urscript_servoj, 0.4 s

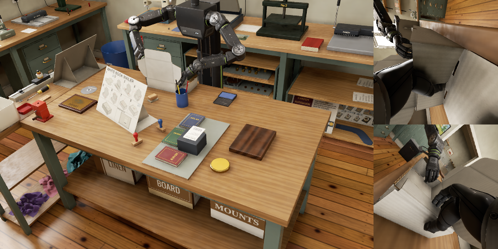R joints 84 41 -111 93 -35 21 93, 524 -50 69, 23 30 -92, 2 95 32, 44, tips 10 3 104, 18 60 105, 4 61 105, -11 61 102, -23 63 91. L joints 31 56 -59 113 43 -27 -40, 500 150 24, 66 2 -75, -10 99 -6, 0, tips 12 -32 104, 18 -42 105, 3 -41 104, -10 -39 102, -23 -41 91. Torso joints 770. Base. Camera 2039 1520 1155, -62 -53 -58, -61 79 -7
servoj([1.4575, 0.7219, -1.9400, 1.6312, -0.6180, 0.3586, 1.6223]) # right
rq_move(114) # right
set_thumb([0.010, 0.003, 0.104]) # right
set_index([0.018, 0.060, 0.105]) # right
set_middle([0.004, 0.061, 0.105]) # right
set_ring([-0.011, 0.061, 0.102]) # right
set_little([-0.023, 0.063, 0.091]) # right
servoj([0.5329, 0.9787, -1.0218, 1.9778, 0.7587, -0.4765, -0.6972]) # left
rq_move(255) # left
set_thumb([0.012, -0.032, 0.104]) # left
set_index([0.018, -0.042, 0.105]) # left
set_middle([0.003, -0.041, 0.104]) # left
set_ring([-0.010, -0.039, 0.102]) # left
set_little([-0.023, -0.041, 0.091]) # left
set_torso([0.770])
set_base([0.000, 0.000, 0.0000])

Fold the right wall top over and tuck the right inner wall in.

servoj([1.8386, 0.4204, -2.5408, 1.8231, -0.6544, -0.2508, 1.7620]) # right
rq_move(127) # right
set_thumb([0.011, 0.007, 0.104]) # right
set_index([0.017, 0.060, 0.106]) # right
set_middle([0.003, 0.062, 0.106]) # right
servoj([0.5337, 0.9749, -1.0265, 1.9688, 0.7612, -0.4689, -0.7040]) # left
set_thumb([0.015, -0.060, 0.090]) # left
set_index([0.015, -0.019, 0.092]) # left
set_middle([0.003, -0.039, 0.102]) # left
set_ring([-0.009, -0.035, 0.099]) # left
set_base([0.000, 0.000, 0.0001])
